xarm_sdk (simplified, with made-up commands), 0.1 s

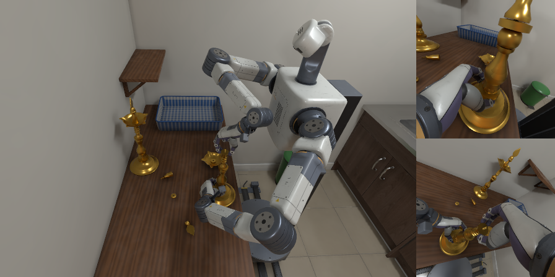R 348 111 1096, 0 -1 -100, 88 -48 1, 28, tips 16 24 124, 25 67 125, 7 67 125, -10 43 55, -22 42 51. L 354 112 850, -63 -45 -64, -50 86 -11, 40, tips 15 -18 124, 23 -77 125, 7 -70 125, -10 -43 56, -22 -42 51. Base. Camera 476 770 1721, -6 -76 -64, -100 5 4
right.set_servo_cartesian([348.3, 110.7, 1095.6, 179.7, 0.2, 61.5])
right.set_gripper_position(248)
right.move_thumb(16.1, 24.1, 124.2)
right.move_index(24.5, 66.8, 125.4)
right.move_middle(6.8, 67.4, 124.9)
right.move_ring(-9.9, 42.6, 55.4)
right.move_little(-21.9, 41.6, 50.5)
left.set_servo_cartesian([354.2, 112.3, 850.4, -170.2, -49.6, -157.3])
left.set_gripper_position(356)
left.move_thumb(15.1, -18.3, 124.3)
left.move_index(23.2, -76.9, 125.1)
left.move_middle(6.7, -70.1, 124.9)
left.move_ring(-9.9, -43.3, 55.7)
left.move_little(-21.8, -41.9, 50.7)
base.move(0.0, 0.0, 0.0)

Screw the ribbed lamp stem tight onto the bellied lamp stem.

right.set_servo_cartesian([349.1, 108.0, 1095.6, 179.7, 0.2, 74.0])
right.set_gripper_position(297)
right.move_thumb(15.1, 21.1, 124.2)
right.move_index(24.5, 70.8, 125.4)
right.move_middle(6.8, 72.4, 124.9)
right.move_ring(-10.4, 42.1, 55.8)
right.move_little(-21.2, 40.8, 50.9)
left.set_servo_cartesian([353.7, 110.2, 850.5, -171.1, -49.7, -156.7])
left.set_gripper_position(224)
left.move_thumb(20.0, -51.3, 115.4)
left.move_index(22.0, -58.5, 121.0)
left.move_middle(5.3, -54.7, 119.5)
left.move_ring(-10.1, -43.5, 55.5)
left.move_little(-21.1, -41.1, 51.4)
base.move(0.0, 0.1, 0.0)
